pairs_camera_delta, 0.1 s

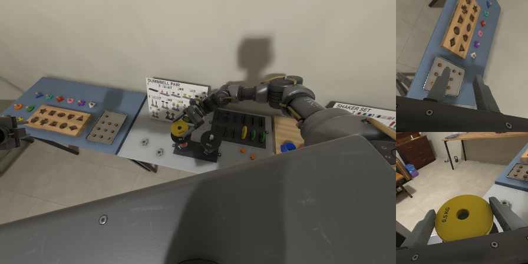R -96 -22 678, -79 61 7, -54 -75 39, 90. L -708 -12 537, -43 -16 89, 6 -99 -15, 40. Base. Head -14 62. Camera 861, 0 -47 -88

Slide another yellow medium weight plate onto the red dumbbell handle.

R: position x=+0 y=+1 z=+1 rotation rx=-0.5 ry=-0.4 rz=+0.2 grip=-10 | L: position x=+0 y=+0 z=+0 | base forward=+0 left=+0 turn_left=+0.0
